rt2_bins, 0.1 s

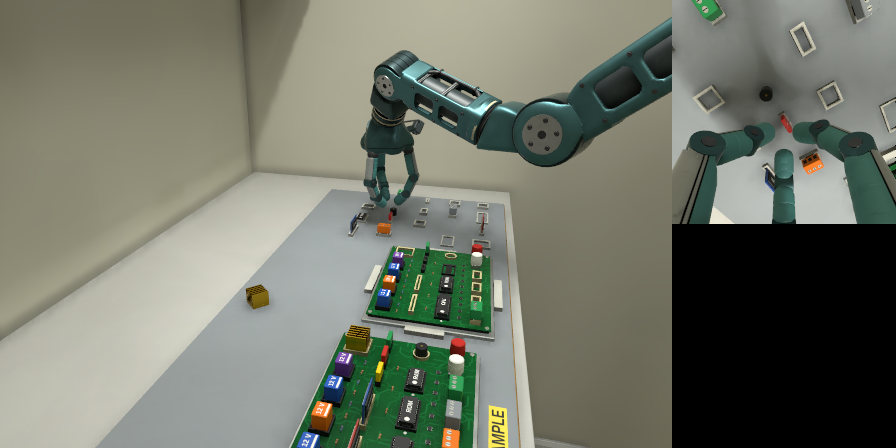R 470 -397 63, -6 2 -100, -24 97 3, 20, tips 0 -18 152, 16 9 153, -16 9 153. Base. Camera 560 524 388, 1 -92 -38, -100 -1 0

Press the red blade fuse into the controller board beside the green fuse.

0 128 128 122 128 128 128 218 128 128 128 128 128 128 128 128 128 128 128 128
